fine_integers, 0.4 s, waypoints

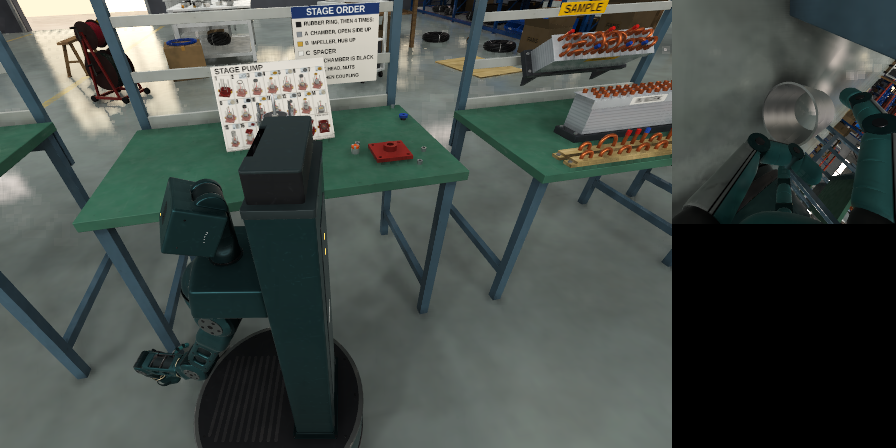R 402 -213 71, -38 -67 -64, -32 -56 77, 107, tips 0 28 102, 68 39 153, -68 39 153. Base. Camera -215 501 1328, 2 -79 -62, -100 -1 -3
40249,-21303,7150,22052,-5875,-2685,10693,0,2821,10189,6788,3919,15267,-6816,3935,15281,0,0,0

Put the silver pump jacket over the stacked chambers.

38846,-23896,2693,22052,-5872,-2696,10703,0,2821,10231,6787,3930,15195,-6822,3908,15288,12,0,-2
